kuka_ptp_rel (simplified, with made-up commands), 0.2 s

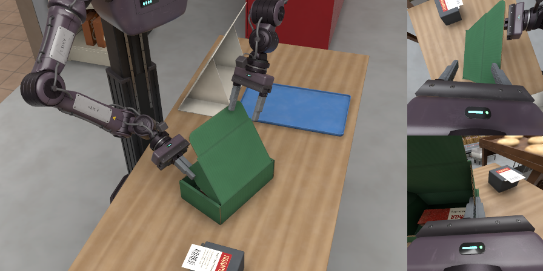R joints 41 49 -114 99 61 -34 58, 491 -182 134, 92 11 -36, 13 -99 0, 2. L joints 105 30 -122 101 -33 10 79, 512 2 282, 13 -49 -86, -99 -11 -8, 78. Torso joints 869. Base. Camera 1316 -760 1168, -60 45 -66, 64 77 -5

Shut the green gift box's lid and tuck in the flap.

R: PTP_REL {A1 0.01, A2 -0.02, A3 0.00, A4 0.16, A5 0.12, A6 -0.11, A7 -0.23}
R: GRIP(0.0)
L: PTP_REL {A1 -0.07, A2 -3.63, A3 -0.17, A4 -1.78, A5 0.91, A6 -0.17, A7 2.26}
